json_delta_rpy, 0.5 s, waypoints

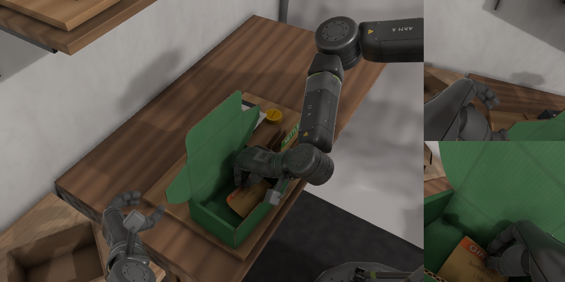R 463 53 65, 28 -6 -96, 94 -19 29, 0, tips 16 39 126, 25 53 126, 6 52 126, -10 42 57, -22 41 52. L 572 280 201, -2 -88 -47, -100 3 0, 42, tips 15 -18 124, 24 -75 125, 6 -76 125, -10 -40 66, -21 -39 60. Base. Camera 224 608 840, 35 -60 -72, -89 -44 -6

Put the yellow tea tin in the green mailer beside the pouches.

{"right": {"position": {"x": -29.3, "y": 2.6, "z": 63.6}, "rotation": {"roll": 0.1, "pitch": -0.1, "yaw": 0.1}, "grip": 0.60, "thumb": {"thumb_x": -1.0, "thumb_y": -28.3, "thumb_z": -1.3}, "index": {"index_x": -0.6, "index_y": 30.2, "index_z": -1.0}, "middle": {"middle_x": 0.0, "middle_y": 30.6, "middle_z": -0.4}, "ring": {"ring_x": 0.2, "ring_y": -1.3, "ring_z": 8.5}, "little": {"little_x": 0.4, "little_y": -2.4, "little_z": 7.4}}, "left": {"position": {"x": 0.0, "y": -0.1, "z": 0.1}, "thumb": {"thumb_x": 0.1, "thumb_y": 0.2, "thumb_z": 0.0}, "index": {"index_x": -0.3, "index_y": 0.0, "index_z": -0.3}, "middle": {"middle_x": 0.0, "middle_y": -0.1, "middle_z": 0.0}, "ring": {"ring_x": 0.0, "ring_y": 0.0, "ring_z": -0.3}, "little": {"little_x": 0.3, "little_y": 0.0, "little_z": 0.1}}, "base": {"forward": -0.1, "left": 0.0, "turn_left": 0.0}}
